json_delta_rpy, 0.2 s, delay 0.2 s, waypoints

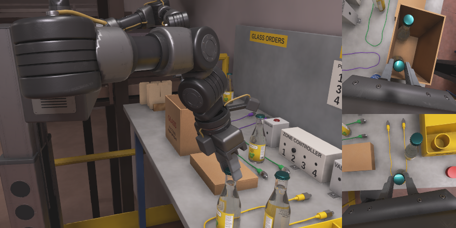R 476 -448 164, 35 13 -93, 34 -94 0, 30. L 478 114 176, 9 -37 -93, -98 -20 -2, 30. Base. Camera 286 -1029 504, 9 94 -33, 99 -10 0

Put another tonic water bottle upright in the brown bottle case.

{"right": {"position": {"x": -0.2, "y": 0.3, "z": 0.1}, "rotation": {"roll": -0.1, "pitch": -0.2, "yaw": 0.0}, "grip": 0.00}, "left": {"position": {"x": -0.7, "y": 0.3, "z": -9.1}, "grip": 0.00}}
